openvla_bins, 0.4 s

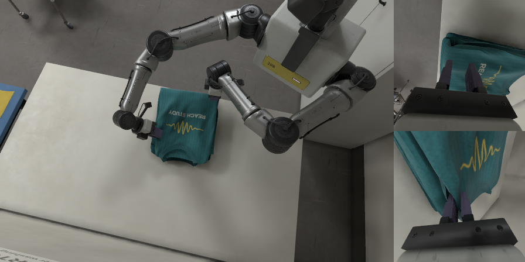R -173 13 1093, 67 34 66, 73 -13 -67, 10. L 78 -164 1094, -3 34 94, -15 93 -34, 30. Base. Camera 1138, 3 -34 -94

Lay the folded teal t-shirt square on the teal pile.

129 128 127 128 128 128 45 128 128 128 128 128 128 82 128 128 128
